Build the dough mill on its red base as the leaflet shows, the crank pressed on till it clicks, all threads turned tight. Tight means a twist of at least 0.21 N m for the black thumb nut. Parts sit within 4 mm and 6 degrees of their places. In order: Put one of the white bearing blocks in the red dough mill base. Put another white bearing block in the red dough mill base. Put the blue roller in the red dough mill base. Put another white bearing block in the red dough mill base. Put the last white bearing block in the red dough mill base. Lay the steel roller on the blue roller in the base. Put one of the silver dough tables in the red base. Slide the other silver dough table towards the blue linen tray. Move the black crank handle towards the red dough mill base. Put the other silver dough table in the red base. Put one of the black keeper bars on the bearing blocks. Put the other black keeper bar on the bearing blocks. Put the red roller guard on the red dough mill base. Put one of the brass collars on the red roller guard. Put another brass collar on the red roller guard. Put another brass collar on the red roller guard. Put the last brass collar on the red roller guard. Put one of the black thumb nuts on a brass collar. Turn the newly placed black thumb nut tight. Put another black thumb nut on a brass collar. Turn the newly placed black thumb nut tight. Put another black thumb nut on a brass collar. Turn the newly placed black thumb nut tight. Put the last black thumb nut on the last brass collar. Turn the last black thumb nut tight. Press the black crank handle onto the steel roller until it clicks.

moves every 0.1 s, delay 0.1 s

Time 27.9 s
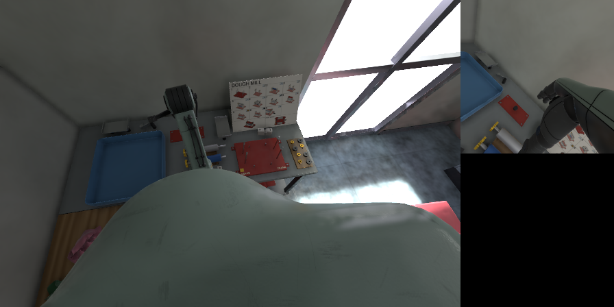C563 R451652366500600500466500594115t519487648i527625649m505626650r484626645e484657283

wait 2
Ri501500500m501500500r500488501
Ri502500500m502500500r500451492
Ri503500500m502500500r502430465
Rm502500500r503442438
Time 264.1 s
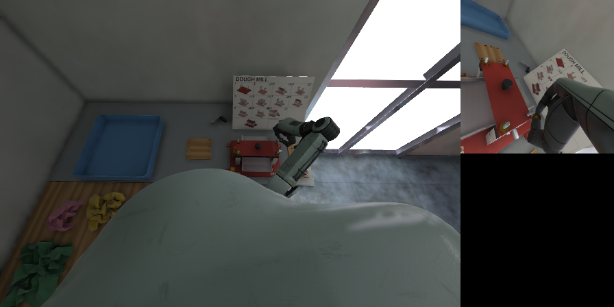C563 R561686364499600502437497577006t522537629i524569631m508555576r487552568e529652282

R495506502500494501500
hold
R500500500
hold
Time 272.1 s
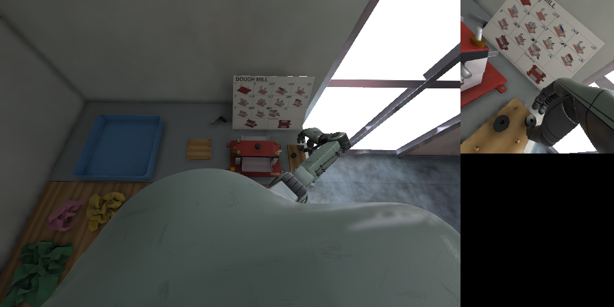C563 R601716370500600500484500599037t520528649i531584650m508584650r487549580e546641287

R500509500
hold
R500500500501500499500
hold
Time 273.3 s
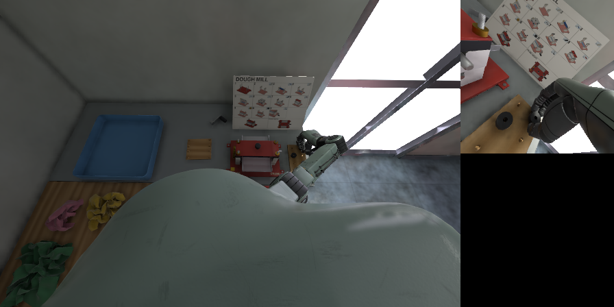C563 R601718370501600500484500599024t520534649i531577650m508577650r487549580e546641287

Rt501512496i499496498m500497498r500500496
Rt502519494i499492497m500493497
Rt502516496r500500496
R500497500i499491498r500500497
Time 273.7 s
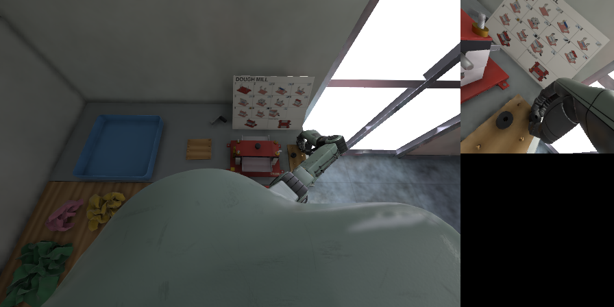C563 R601718370501600500484500599020t520537648i531577649m508576648r487549575e546641287

R500488500r500500497
R498477500r500500497
R494464498500498500500i498490497r500501497
R487455496500496500500
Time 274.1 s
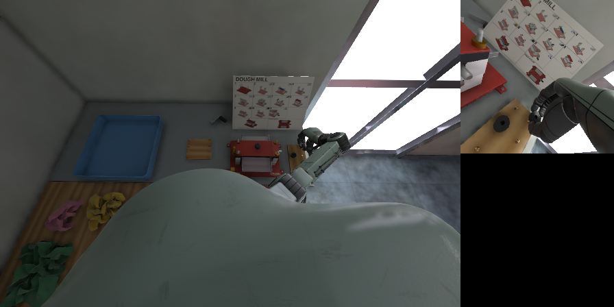C563 R600708369501600501483499599020t520537648i531577650m508576648r487549572e544644285

R476455494499494501500r500501497
R468457493499491501500
R458462491499488501500r500501497
R448467488499485501500
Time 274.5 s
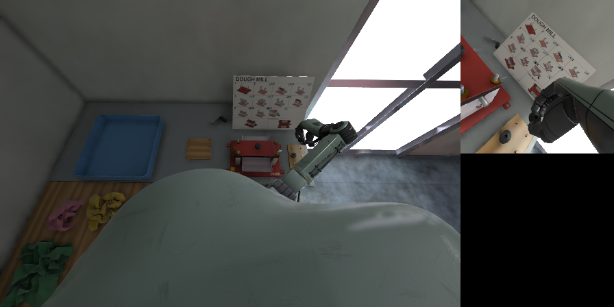C563 R586689366501600501471500596020t520537648i530577650m508576648r487550569e537649282

R441474486499484501500
R438479486499483501500
R437482485500482501500
R437483485501482501500
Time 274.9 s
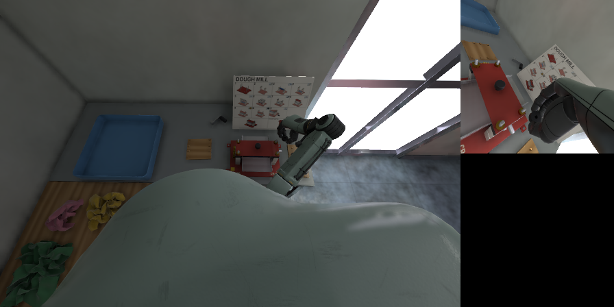C563 R556678359502600502445499584020t520537648i530577650m508576648r487551568e526655278

R436484485503482500500
R436484484505482498500
R436488484505482499500
R436494485503482500500
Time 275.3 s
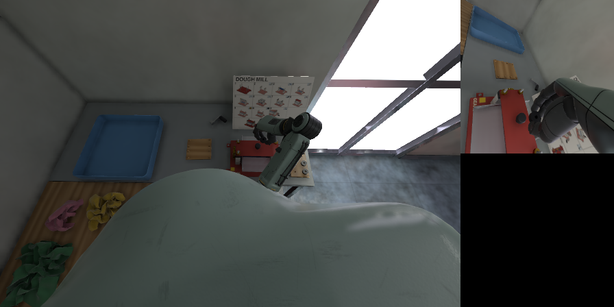C563 R529672353504599510425497566020t520537648i530577650m508576648r487551568e514660271

R443507487500484501500
R453519490498487502500
R470525494495491502500
R486526498491496502500
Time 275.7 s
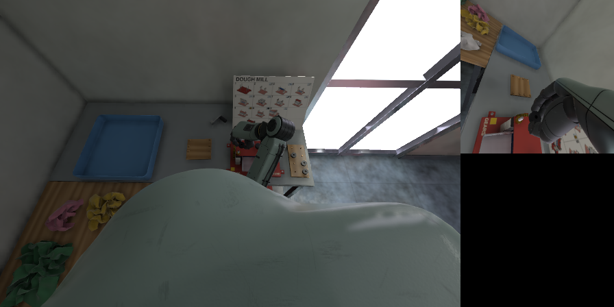C563 R512678349503600507415498553020t520537648i530577650m508576648r487551568e506662265

R495518500493499502500
hold
hold
hold
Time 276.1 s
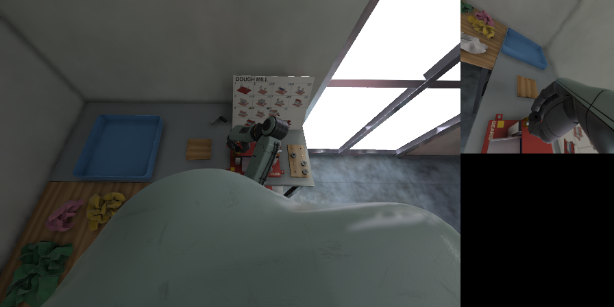C563 R510683349501600501415500552020t520537648i530577650m508576648r487551568e506662266

R501501499500500501500
R503504499500499502500
R503511500
R501516500
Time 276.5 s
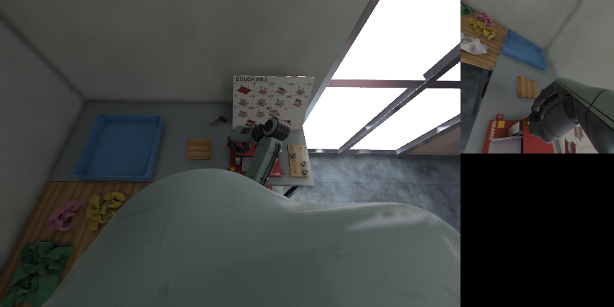C563 R511685349499600501414498552020t520537648i530577650m508576648r487551568e506662266

R500512499
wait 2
Rt501508498i500495499m500497499
Rt501500500i500499500m500499500
Rt500499500i500501500m500501500
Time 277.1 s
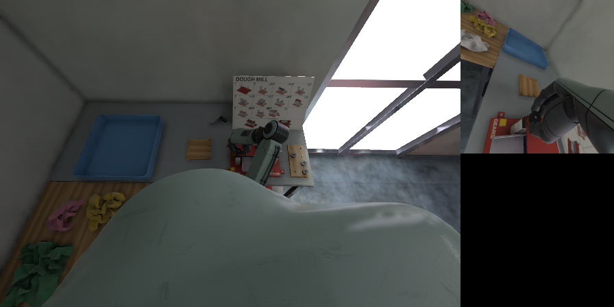C563 R511688349499600501414498552023t519535648i531578650m508577648r487551568e505662265

hold
Rt500499500i500501500m500501500
Ri500501500m500502500
Rt500495500i500505500m500506500r500500501
Rt500494500i500506500m500508501r500498506
Ri500504500m500505501r500499506
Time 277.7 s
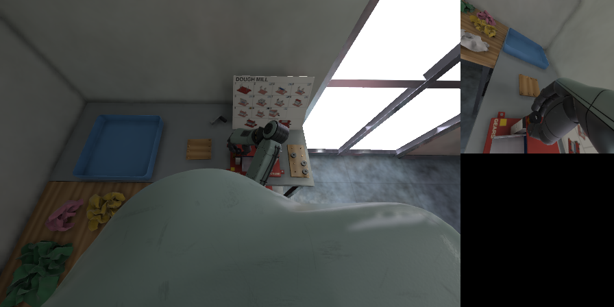C563 R511688348499600501414499552033t519531648i531583650m508583649r487550570e505662265

Rr500499507
R499500501r500499506
R498500501r500499505
R496500502
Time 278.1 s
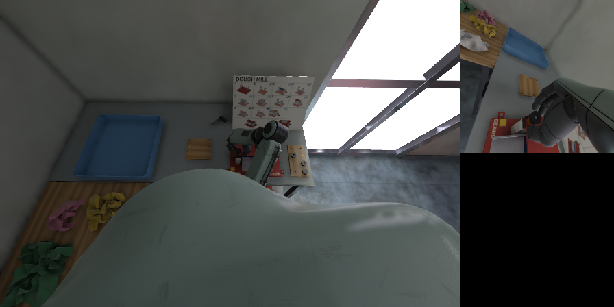C563 R511688349499600501414499552037t519529648i531584650m508585649r487548578e505662265

R495501503499500499500
R490501500r500500501
R481500494
R476500497
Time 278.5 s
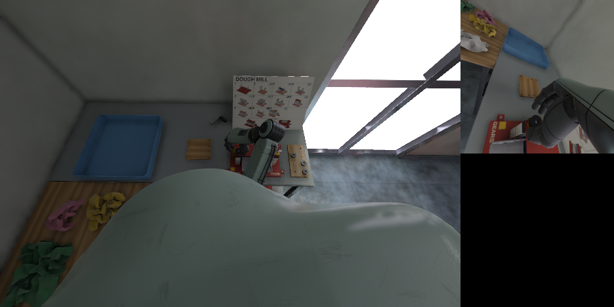C563 R506688348500600500414500552042t518523649i531584650m508584649r487548580e503663263

R475501509t502506500
R484501521t500509499
R501500529t497509499
R518500523t493506499
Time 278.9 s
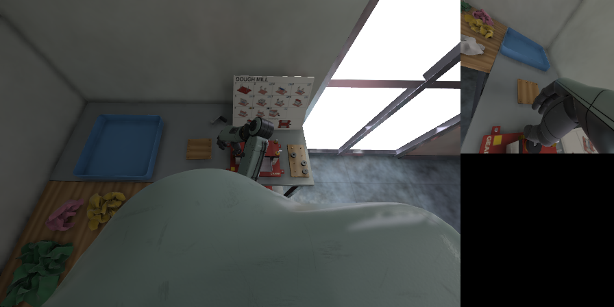C563 R501688355500600500415500552032t526533648i531584650m508584649r487548580e504662268

R528501507t492499500
R525501489t494495501
R513500476500500500500t498492501
R498500474t501491502
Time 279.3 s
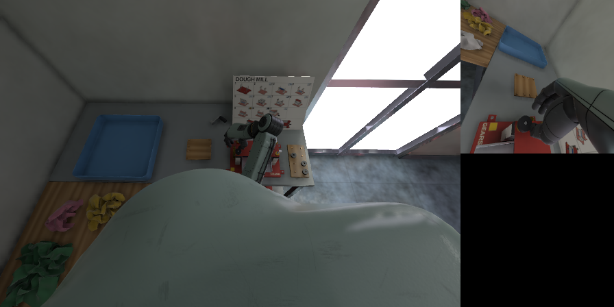C563 R509688352500600500415500552035t511530648i531584650m508584649r487548580e505662268

R483501479t506493501
R475501492t509499501
R475501508t509505500
R484501521t505510499
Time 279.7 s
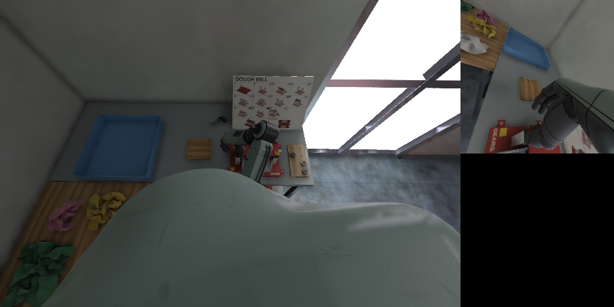C563 R501689350501600500415501552047t522518650i531584650m508584649r487548580e502663264

R500501528t500512499
R517500522t494510499
R529500508t491502500
R527501490t491495501
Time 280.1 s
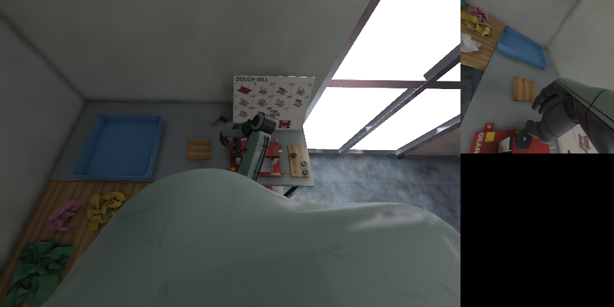C563 R506689357500600500415500552025t522540647i531584650m508584649r487548580e506661270

R515502476t494489502
R498501473t499487502
R482501478t505490502
R474501492t508497501
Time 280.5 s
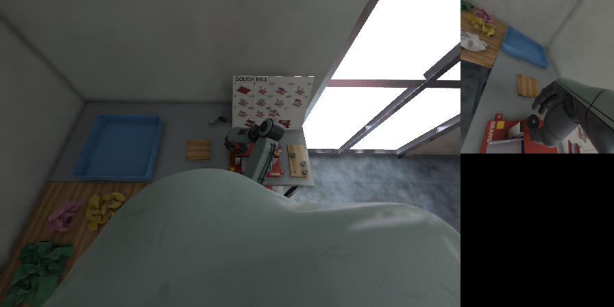C563 R506689349500600500415500552044t512521649i531584650m508584649r487548580e503663264

R475501509t508504500
R485501521t505509499
R501500528t500512499
R517500522t494510499
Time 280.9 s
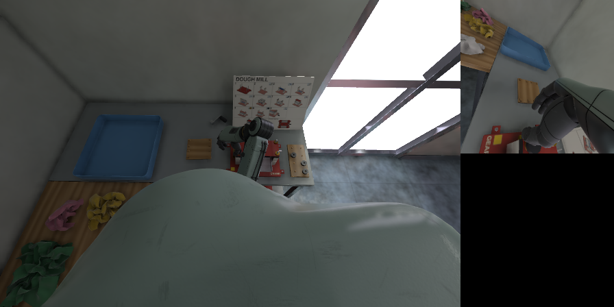C563 R501689356500600499415501552033t530532648i531584650m508584649r487548580e504662268

R528500508t491504500
R527501491t489495500
R516502476t493488502
R499502472t497486502
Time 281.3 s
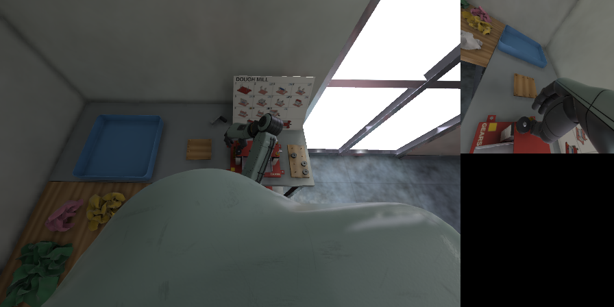C563 R509689351500600500415500552034t511532647i531584650m508584649r487548580e505662267

R483501477t504488502
R474501492t508496501
R474501509t509502501
R485501522t506509500
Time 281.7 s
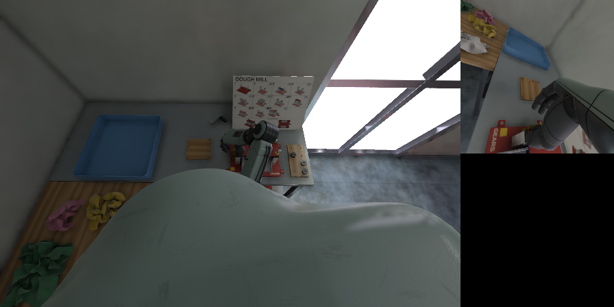C563 R500689351501600500415501552048t524518650i531584650m508584649r487548580e502663264

R501501528t500512499
R517500522t494511499
R528500509t490506500
R527501492t488496501
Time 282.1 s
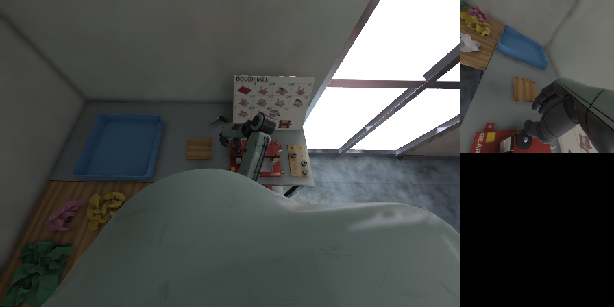C563 R507689356500600500415500552023t522542646i531584650m508584649r487548580e506661270

R516502477t491488502
R501502471t496484502
R487502476t503485502
R478501488t508493501
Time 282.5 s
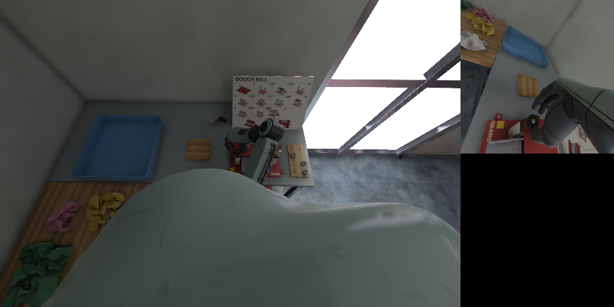C563 R505689348500600500415500552045t511520648i531584650m508584649r487548580e503663264

R475501502t509500501
R480501514t509507501
R489500523t504511500
R501500526t499516499
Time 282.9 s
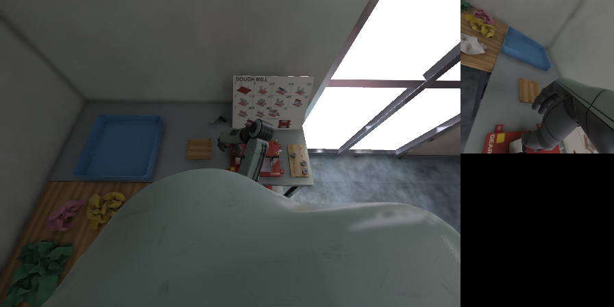C563 R499690352501600499415501552052t529513650i531584650m508584649r487548580e502663266

R515500524t494520498
R524500516t489520498
R528500505t482518499
R524500495t474512500
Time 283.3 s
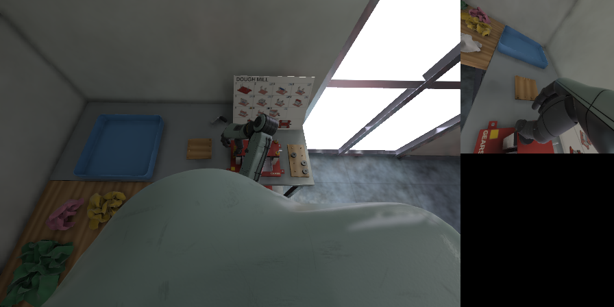C563 R508690354500600499416500554027t547538646i531584650m508584649r487548580e506662270

R515500488t469504501
R504499486t468494502
R494499488t470486502
R487500496t469482501
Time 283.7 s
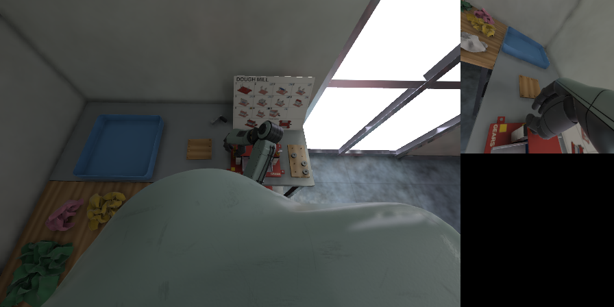C563 R506690348500600500415500553021t525545646i531584650m508584649r487548580e504663262

R482500506t473482499
R485500516t478485499
R493500527t482491498
R504500531
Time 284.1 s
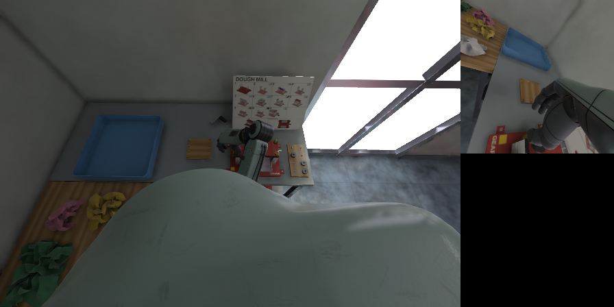C563 R499690352500600498415501553048t520517649i531584650m508584649r487548580e503663266

R518500530t479507497
R528501521t473512496
R533501509t466511497
R529501500t463506497
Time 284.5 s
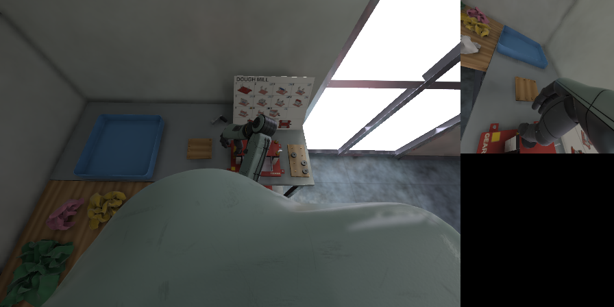C563 R507689354500600498416501555029t539536647i531584650m508584649r487548580e507662269

R520501493
R516501492t461489499
R517500496t463481500
R517499502t464475500
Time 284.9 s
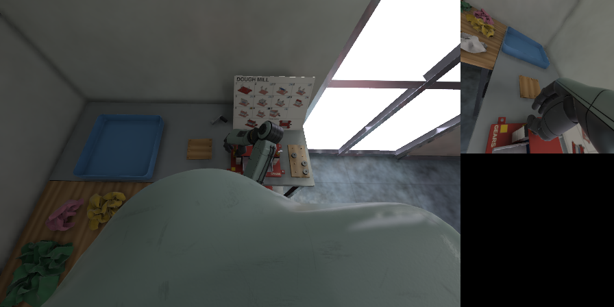C563 R509690348500600499415500553026t525539647i531584650m508584649r487548580e505663264

R512500506t466479497
Rt501495501
R497500500t519504503
Rt522507503
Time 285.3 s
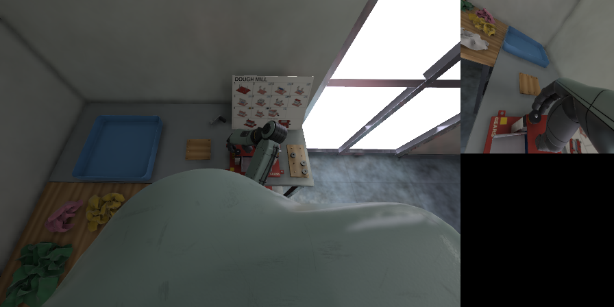C563 R510690348500600500415500552043t504522647i531584650m508584649r487548580e505662264

Rt515506501
hold
hold
hold
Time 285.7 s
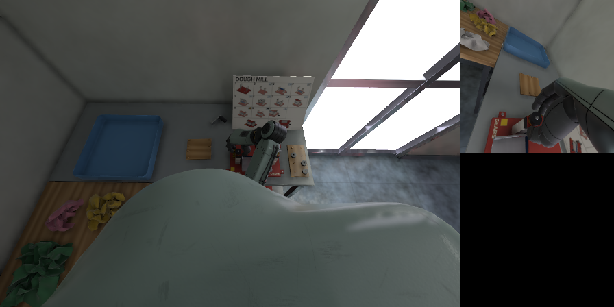C563 R510690348500600500414500552038t519528648i531584650m508584649r487548580e504662264

hold
R501500500t501502500i500497500m500498500
Rt501505500i500494500m500494500
R501500500t500508500i500491500m500491500
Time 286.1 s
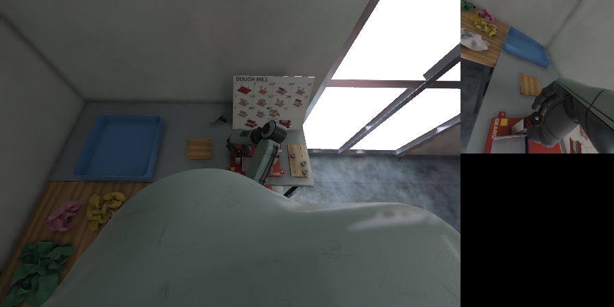C563 R511690349500600500414500552033t519530648i531581650m508582649r487548580e505662265

Rt500510500i500490500m500490500
Rt500509500i500495500m500496500
Rt500503499i499497499
Rt502519493i498490496m499492496r500500497
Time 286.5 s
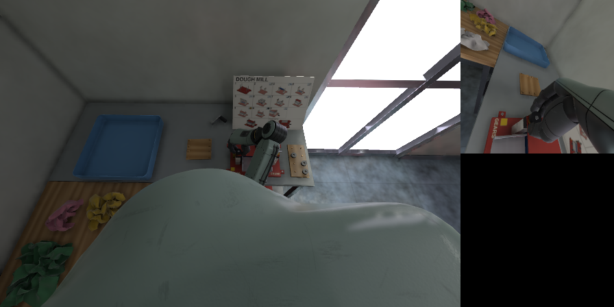C563 R511689349500600500415500552022t519535649i531576650m508576650r487548580e505662265

Rt504534486i497482493m499484492r500500496
R500500500500509500500t506539483i497479492m499481491
R499499500500527500500t506539483i497479492r500500496
R499499500500539500500
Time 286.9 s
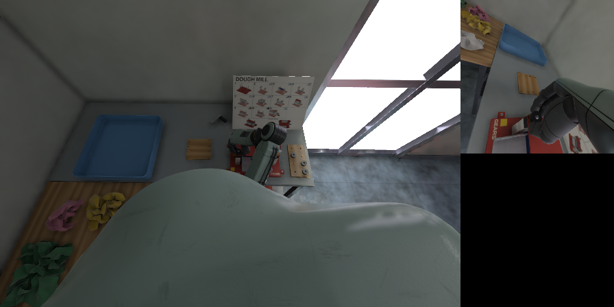C563 R511690348500600499426500567018t519537648i532574650m508574649r487548575e502663260

R499499500501540500500r500500497
R499499500501538499500m499482492r500501497
R500499500501534499500
R500499500501521500500r500501497
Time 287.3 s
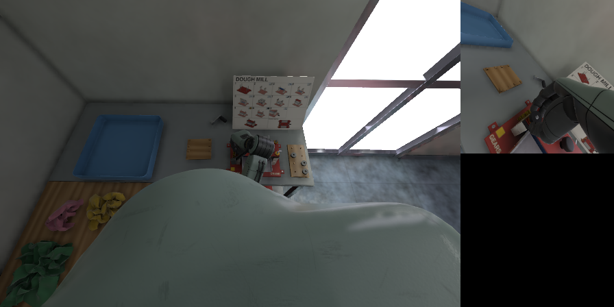C563 R511690348500600500478500598018t517537648i532574650m508575649r487549571e496665246

hold
Rt509539483r500501498
hold
R500499501500503500500m498481491r500502498
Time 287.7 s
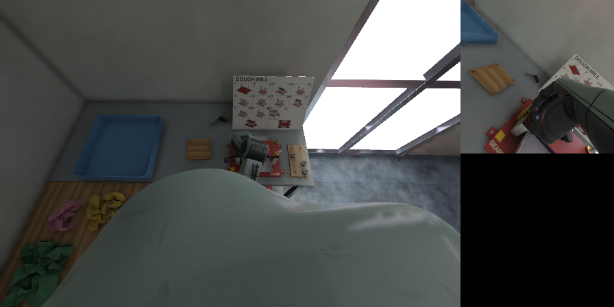C563 R511690348500600500481500598018t517537648i532574650m508575649r487550569e495665244

R500499501500514500500
R500499501500525500500
R500499501500530499500
R500499501500531499500
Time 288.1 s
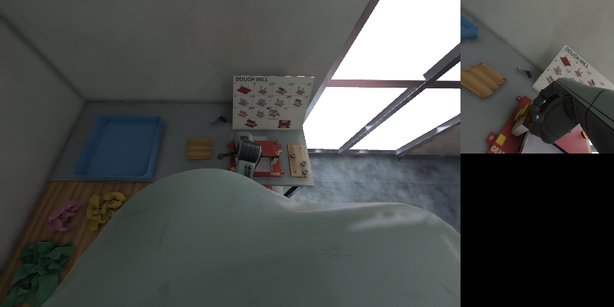C563 R511690349500600500512500599018t517537648i532574649m506574649r487552567e495665240

R501499500500531500500
R501499500500531500500t511539483i495480492
R501499500500530500500
R501499500500519500500
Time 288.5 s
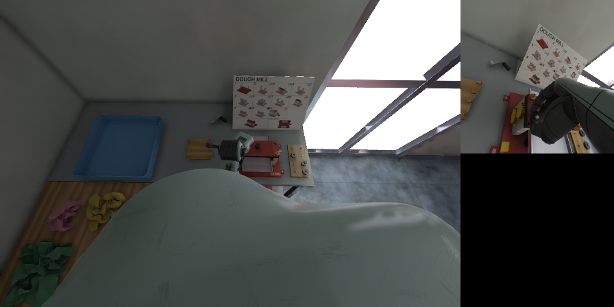C563 R511690348500600500554500584018t515537648i531574649m506574649r487552567e496665241

hold
Rt514539482
hold
R501499500500503500500
